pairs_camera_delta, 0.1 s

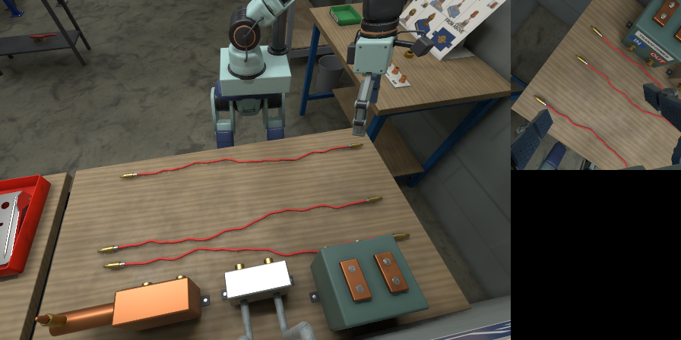R 259 -124 600, 15 74 66, -47 64 -61, 138. Base. Camera 1592, -2 -57 -82

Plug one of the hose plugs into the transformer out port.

position x=+24 y=-7 z=-5 rotation rx=-0.2 ry=-0.2 rz=-9.0
